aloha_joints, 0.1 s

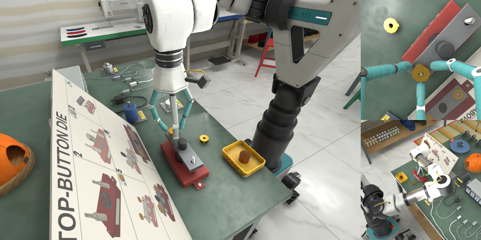R joints 116 29 -104 116 102 -79 76, 539 -28 81, 0 0 -100, 99 13 0, 36, tips 0 -25 200, 22 12 199, -21 12 199. Torso joints 245. Base. Camera 712 309 444, -38 -65 -65, -85 52 -2
[2.024, 0.511, -1.811, 2.020, 1.783, -1.381, 1.322, 0.21, 0.000, -0.025, 0.200, 0.022, 0.012, 0.199, -0.021, 0.012, 0.199, 0.245, 0.000, 0.000, 0.000]

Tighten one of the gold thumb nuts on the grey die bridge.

[1.990, 0.518, -1.775, 2.017, 1.767, -1.411, 0.669, 0.21, 0.000, -0.025, 0.199, 0.021, 0.012, 0.199, -0.021, 0.012, 0.199, 0.246, 0.000, 0.000, 0.000]
